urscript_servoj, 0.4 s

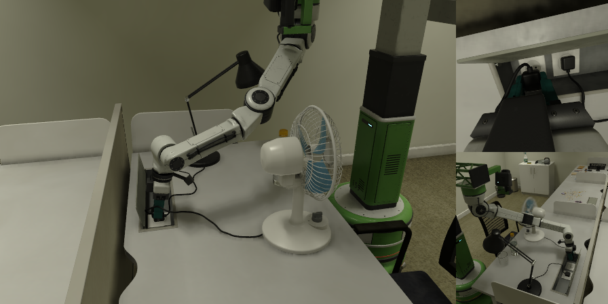R joints -55 58 73 39 -60 -65 18, 896 298 768, 19 0 -98, 0 -100 0, 35. Torso joints 475. Camera 856 1382 1473, -16 -89 -42, -98 19 -2
servoj([-0.9627, 1.0069, 1.2685, 0.6875, -1.0481, -1.1297, 0.3070])
rq_move(160)
set_torso([0.475])

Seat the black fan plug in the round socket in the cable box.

servoj([-0.9707, 1.0105, 1.2722, 0.7076, -1.0467, -1.1408, 0.2963])
rq_move(255)
set_torso([0.432])
